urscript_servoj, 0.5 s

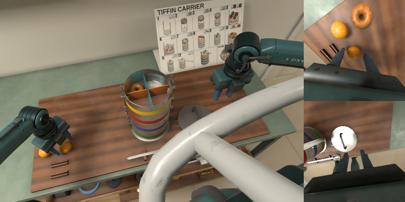R joints 105 59 -104 114 -83 86 60, 415 -254 194, 1 0 -100, -11 -99 0, 36. L joints 90 51 -113 84 93 -67 -106, 504 325 49, 0 0 -100, 67 -74 0, 58. Torso joints 454. Base. Camera 129 99 748, 52 -18 -83, -35 -94 -2
servoj([1.8409, 1.0281, -1.8197, 1.9926, -1.4562, 1.4972, 1.0524]) # right
rq_move(171) # right
servoj([1.5786, 0.8863, -1.9778, 1.4628, 1.6286, -1.1736, -1.8477]) # left
rq_move(121) # left
set_torso([0.454])
set_base([0.000, 0.000, 0.0000])

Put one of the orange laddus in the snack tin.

servoj([1.5545, 0.8780, -1.9771, 1.4477, 1.6210, -1.1545, -1.8503]) # left
rq_move(165) # left
